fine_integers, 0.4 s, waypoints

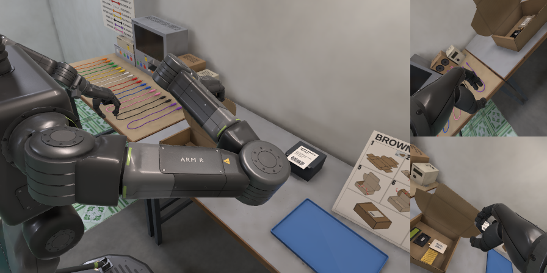R 467 -80 1118, 28 2 -96, 96 5 28, 39, tips 15 20 124, 24 74 125, 6 74 124, -10 40 66, -21 39 59. L 330 341 928, 9 1 -100, -96 26 -9, 29, tips 15 -26 124, 23 -71 125, 6 -69 125, -10 -40 66, -21 -39 59. Base. Camera -44 -578 1555, 56 55 -61, 73 -68 6
46744,-8010,111830,20122,21307,3058,3892,1520,2034,12406,2360,7435,12510,622,7416,12446,-965,4023,6581,-2119,3913,5874,32969,34091,92810,-18587,24342,-771,2889,1533,-2598,12357,2331,-7065,12505,603,-6908,12478,-1033,-4019,6571,-2131,-3891,5909,0,0,0

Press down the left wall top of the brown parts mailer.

54388,-4722,113595,20421,20480,3410,819,1613,3481,12087,2322,6486,12375,614,6526,12283,-1008,4019,6394,-2076,3899,5826,37400,26564,93090,-15113,27214,466,3096,1479,-2357,12418,2382,-7028,12548,603,-6929,12521,-975,-4021,6603,-2127,-3949,5947,2,-5,5
